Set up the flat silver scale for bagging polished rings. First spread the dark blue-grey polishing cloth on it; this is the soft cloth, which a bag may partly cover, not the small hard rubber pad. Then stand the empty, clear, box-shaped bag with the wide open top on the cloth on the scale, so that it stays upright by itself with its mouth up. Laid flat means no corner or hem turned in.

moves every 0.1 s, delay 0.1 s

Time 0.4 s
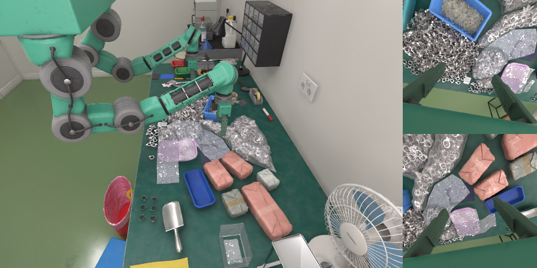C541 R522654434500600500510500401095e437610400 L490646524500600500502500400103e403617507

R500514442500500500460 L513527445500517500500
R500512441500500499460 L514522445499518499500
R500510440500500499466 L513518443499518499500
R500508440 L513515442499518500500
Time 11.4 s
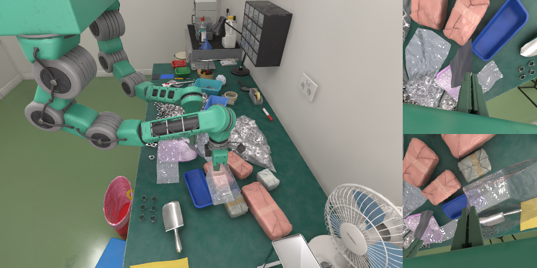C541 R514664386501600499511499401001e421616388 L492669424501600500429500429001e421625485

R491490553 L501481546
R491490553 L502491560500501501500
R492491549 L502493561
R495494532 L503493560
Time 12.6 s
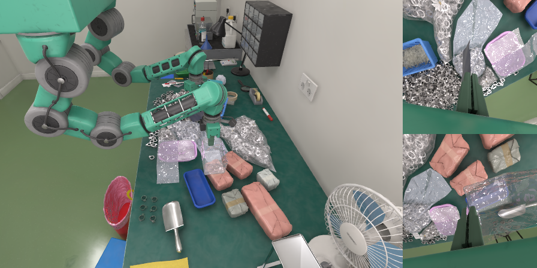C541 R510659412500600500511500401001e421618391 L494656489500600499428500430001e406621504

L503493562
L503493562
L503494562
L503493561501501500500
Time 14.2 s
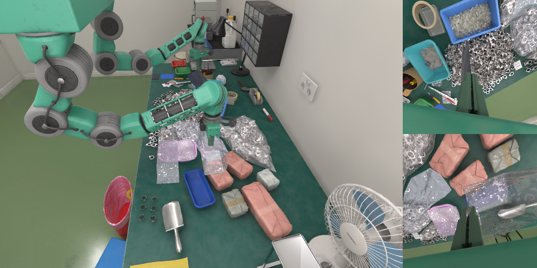C541 R510659412500600500511500401001e421618391 L498647567500600499426499433001e421611520

hold
hold
hold
R501500501 L500501500
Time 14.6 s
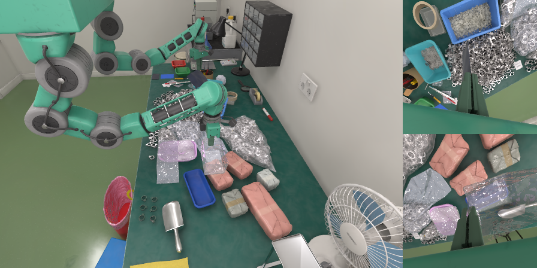C541 R510659412500600500511500401001e421618391 L498647567500600500426500433001e421611520

L499501500
hold
hold
hold
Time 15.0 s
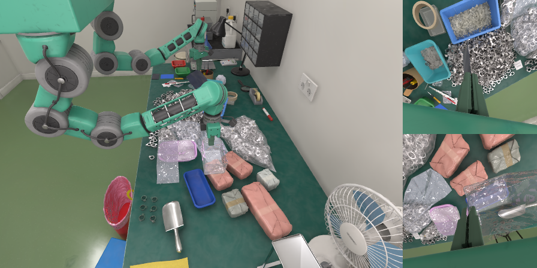C541 R511659412500600500511500401001e421618391 L498647567500600500426500433001e421611520

hold
hold
hold
hold
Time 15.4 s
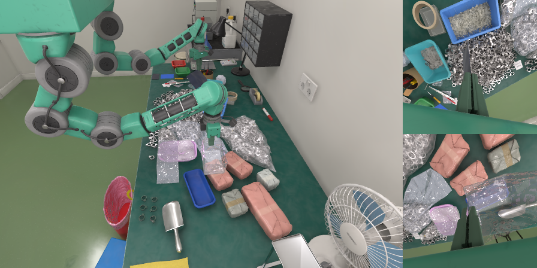C541 R511659412500600500511500401001e421618391 L498647567500600500426500433001e421611520

B500503500
B500508500
B500515500
B500522500
B500529500
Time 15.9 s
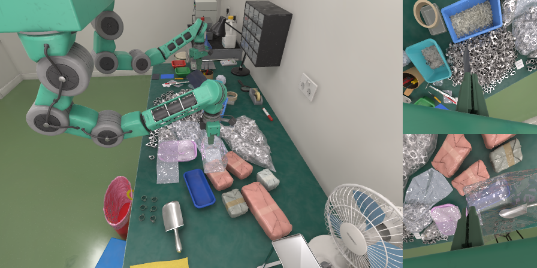C541 R510659415500600500511500401001e421618394 L498647570500600500426500433001e421611523

B500536500
B500542500
B500547500
B500552500
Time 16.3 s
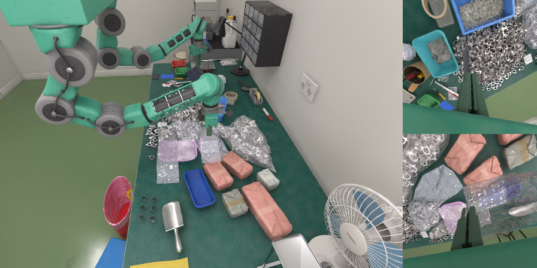C541 R509659430500600500511500401001e419618409 L496647584500600500426500433001e419611538

B500557500
B500562500
R500500502 B500564500
B500567500
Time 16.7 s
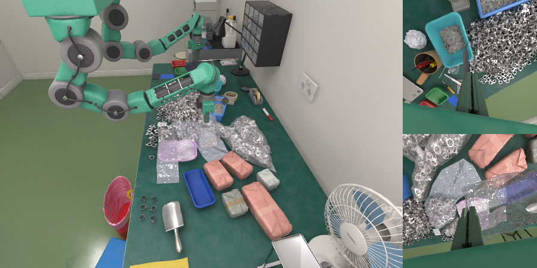C541 R506659454500600500511500401001e417618433 L494647608500600500426500433001e417611561

B500571500
B500573501
B500574501
B500574500
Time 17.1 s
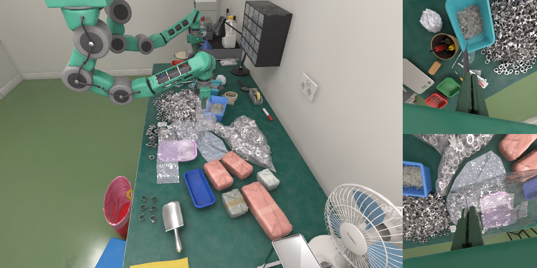C541 R503659484500600500511500401001e414618462 L491647638500600500426500433001e414611591

B500573500
B500573500
B500572500
B500570500
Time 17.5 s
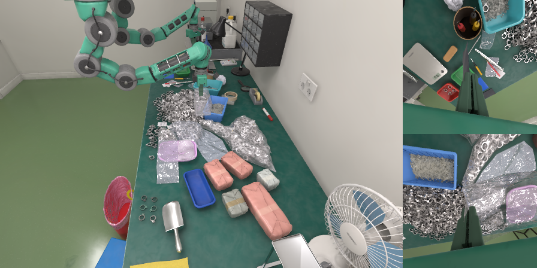C541 R500659515500600500511500401001e411618494 L488647669500600500426500433001e410611622

B500567500
B500564500
B500559500
B500555500
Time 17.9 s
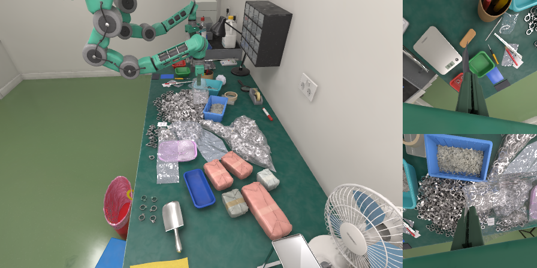C541 R497659544500600500511500401001e408618523 L485647699500600500426500433001e407611651

B500550500
B500545500
B500539500
B500533500
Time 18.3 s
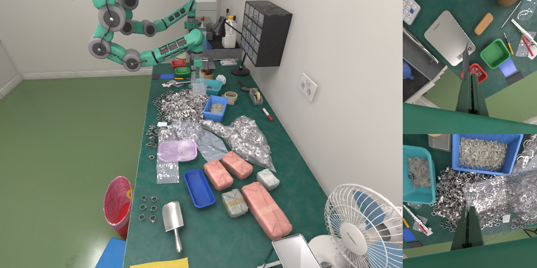C541 R495659566500600500511500401001e406618544 L482647720500600500426500433001e405611673

B500526500
B500520500
B500513500
hold
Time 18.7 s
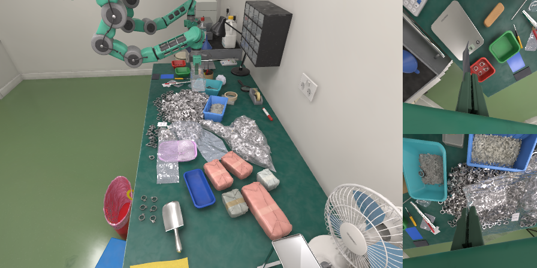C541 R494659578500600500511500401001e404618556 L481647732500600500426500433001e404611685

hold
hold
hold
hold
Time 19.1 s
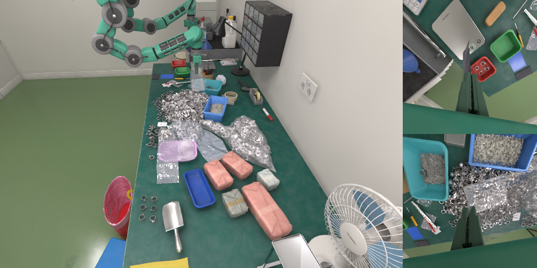C541 R494659578500600500511500401001e404618557 L481647733500600500426500433001e404611686

hold
hold
hold
hold
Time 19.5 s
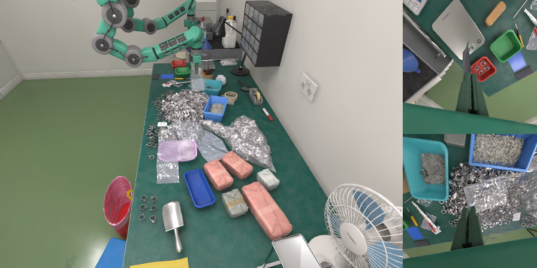C541 R494659579500600500511500401001e404618557 L481647733500600500426500433001e404611686

hold
L522506505501500499500
L544512510502500498500
L558516513502501497500
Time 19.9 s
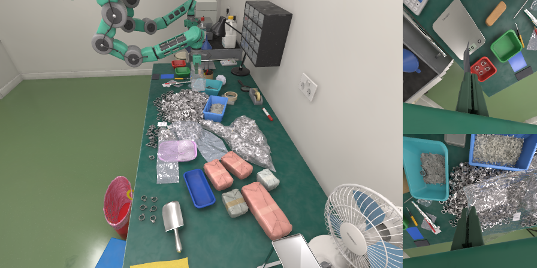C541 R494659579500600500511500401001e404618557 L483648734500600500426500433001e406612687

L560516514502501497500
L558517513502501497500
L556517513503500497500
L547523510504500495500
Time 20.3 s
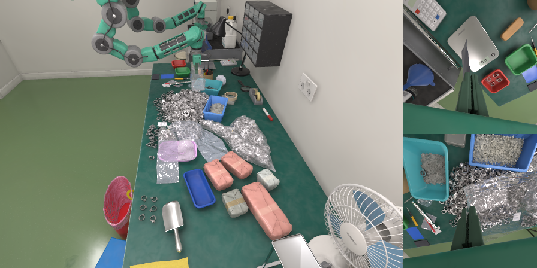C541 R494659579501600500511500401001e404618557 L505654739503600502425503434001e422610694

L534531505504500495500
L514538497505500494500
L501538491505500494500
L491536485505500493500
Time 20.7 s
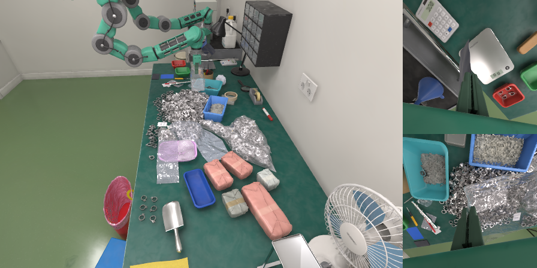C541 R494659579500600500511500401001e404618557 L520665741508599507426510434001e430611696

L488532481505500493500
L487529479505500494500
L487529479504500496500
L487528480503500497500
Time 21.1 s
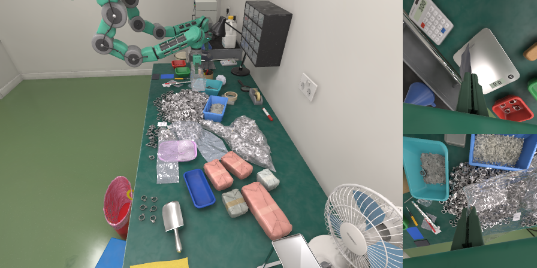C541 R494659579500600500511500401001e404618557 L516678734516598514427521435001e419622688

L487527480502500498500
L487526481
L488525482501500499500
L490524483
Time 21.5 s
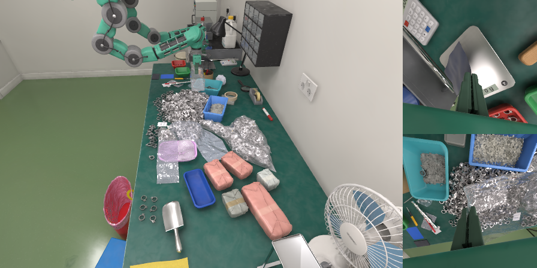C541 R494659579500600500511500401001e404618557 L510688727519597517428525436001e410629683

L489524483
L490522485
L491520487e489503494
L493518489e491502496
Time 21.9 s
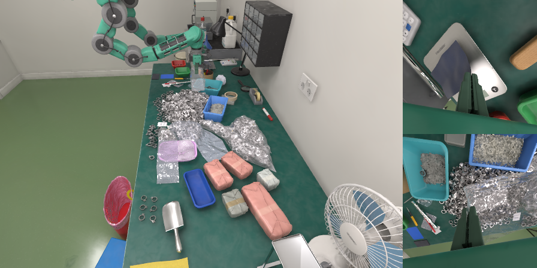C541 R494659579500600500511500401001e404618557 L506697720519597517428526436001e404632680

L493517490e493502496
L494516490
L494515491
L497510495
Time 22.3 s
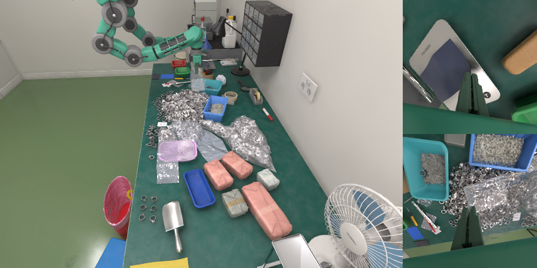C541 R494659579500600500511500401001e404618557 L503704716519597517428526436001e401633678

hold
hold
L500500500
hold
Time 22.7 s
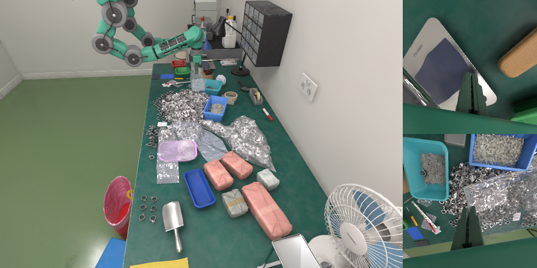C541 R494659579500600500511500401001e404618557 L503707715519597517428526436001e400633678

hold
hold
L500500500500500500515
hold
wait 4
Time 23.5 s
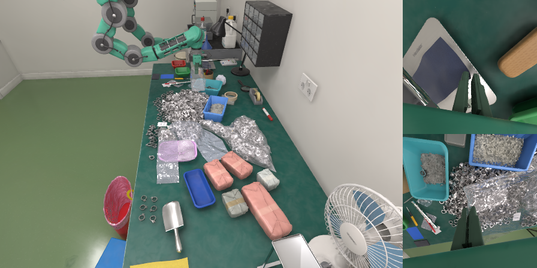C541 R494659579500600500511500401001e404618557 L502707715519597517428526436012e400633678

hold
hold
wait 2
L498488499
L496476498
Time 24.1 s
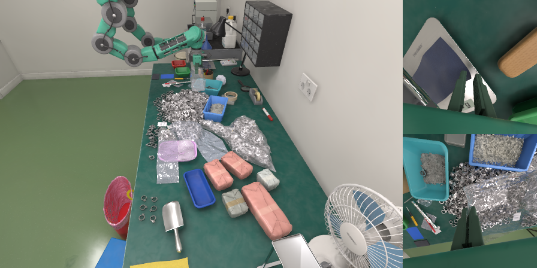C541 R494659579500600500511500401001e404618557 L502707714519597517428526436016e400633678

L492467499499498501500
L487466503497494502500
L482462509496490504500
L477459513495487505500
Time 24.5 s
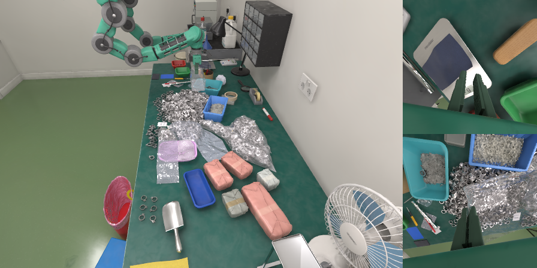C541 R494659579500600500511500401001e404618557 L499694715518597516431524432016e397632677

L474459516494486505500
L472460518495486505500
L471462522497491504500
L470463524498496502500
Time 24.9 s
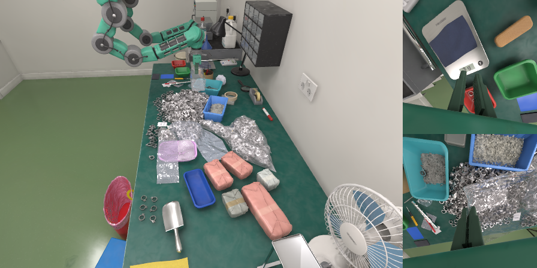C541 R494659579500600500511500401001e404618557 L489678721509599512443515419016e396630678

L468464526
L469467525
L479479517
L491491508
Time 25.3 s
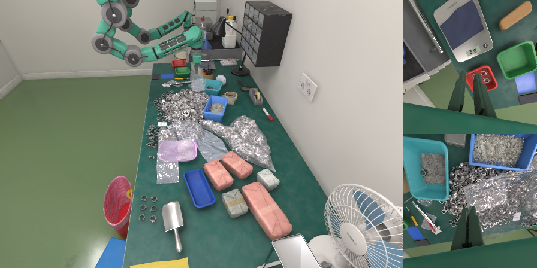C541 R494659579500600500511500401001e404618557 L477665731509599511444514418016e392627678

hold
hold
hold
hold
hold
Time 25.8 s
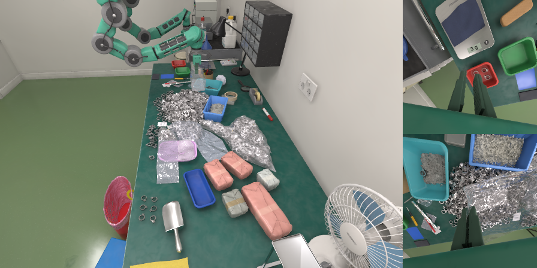C541 R494659579500600500511500401001e404618557 L476664732508599511444514418016e392626679

B500503500
B500510500
B500518500
B500526500
B500533500
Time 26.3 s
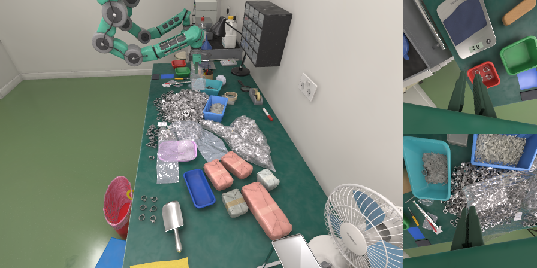C541 R493659582500600500511500401001e404618561 L476664735508599511444514418016e392626682

B500539500
B500545500
B500552500
B500556500
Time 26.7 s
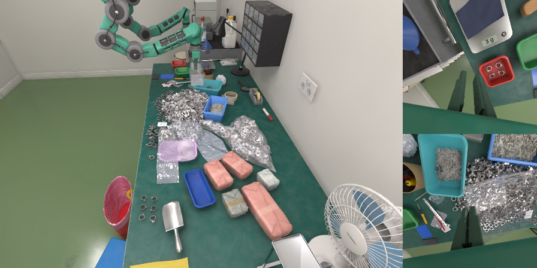C541 R492659598500600500511500401001e402618577 L474664751508599511444514418016e390626699

B500561500
B500565500
B500569500
B500571500
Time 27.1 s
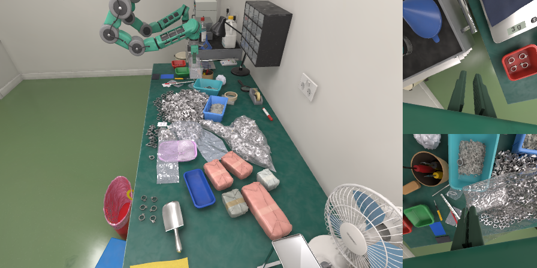C541 R489659624500600500511500401001e400618603 L472664777508599511444514418016e388626724

B500571500
B500572500
B501573500
B501573500
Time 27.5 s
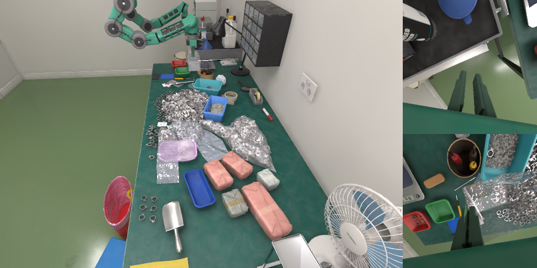C541 R486659654500600500511500401001e397618633 L468664807508599511444514418016e384626755

B500571500
B500569500
B500565500
L500500499 B500563500
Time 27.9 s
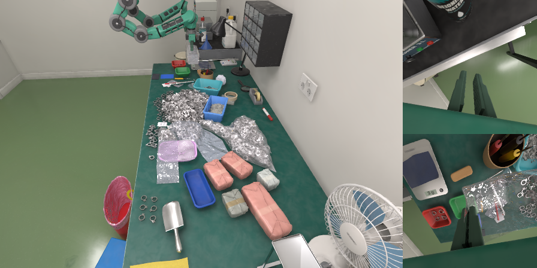C541 R483659685500600500511500401001e394618664 L465664838508599511444514418016e382626785

B500558500
B500553500
B500547500
B500541500
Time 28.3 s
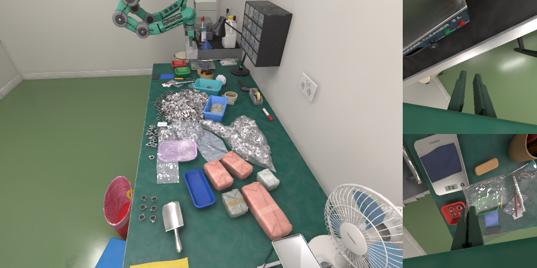C541 R481659711500600500511500401001e391618689 L463664863508599511444514418016e379626810

B500534500
B500527500
B500521500
B500514500
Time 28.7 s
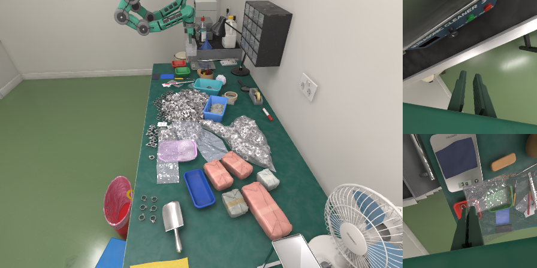C541 R479659726500600500511500401001e390618704 L461664879508599511444514418016e377626825

hold
hold
hold
hold
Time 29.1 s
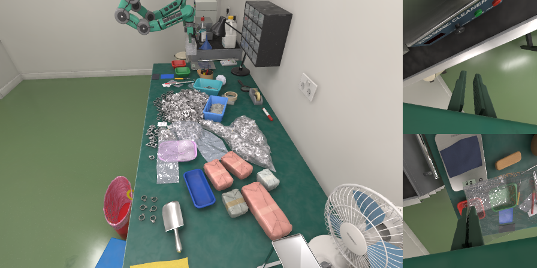C541 R479659729500600500511500401001e389618707 L461664882508599511444514418016e377626829

hold
hold
hold
hold
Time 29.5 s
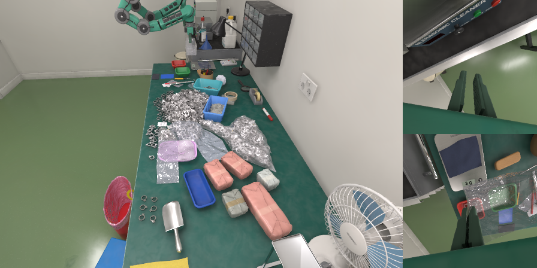C541 R479659729500600500511500401001e389618707 L461664882508599511444514418016e377626829

R515509510500498500500
R530518519500496500500
R541524526500495500500
R542523525500495499500
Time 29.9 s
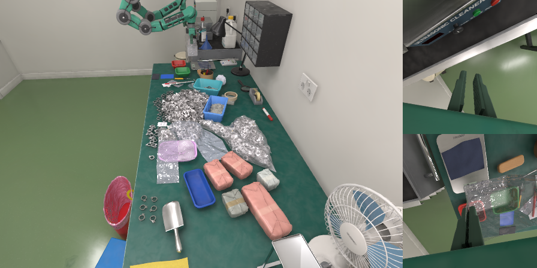C541 R484662732500600500514500401001e395619709 L461664882508599511444514418016e377626829

R537527520
R533530516500498499500
R529532511
R527534508
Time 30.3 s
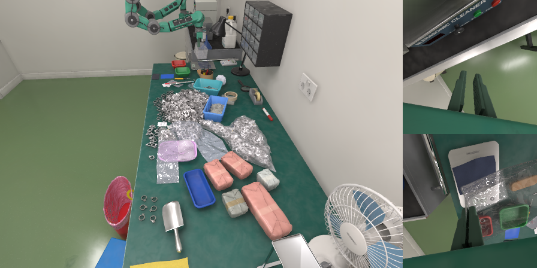C541 R498673740499600499518499402001e409619714 L461664882508599511444514418016e377626829

R522534505
R516533504
R508529504
R502525505
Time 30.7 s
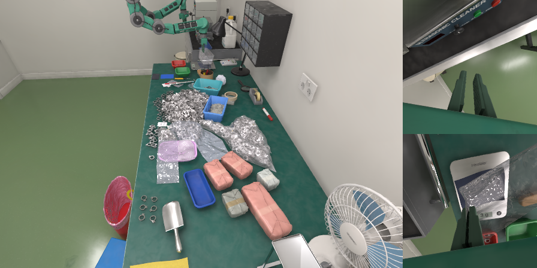C541 R507685742499600499518499402001e417620716 L461664882508599511444514418016e377626829

R499520507
R498516509
R498514510
R498513509
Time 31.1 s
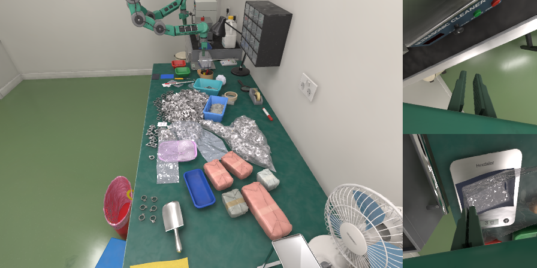C541 R508694745500600499518499402001e418621717 L461664882508599511444514418016e377626829

R499508505
R500503502
hold
hold
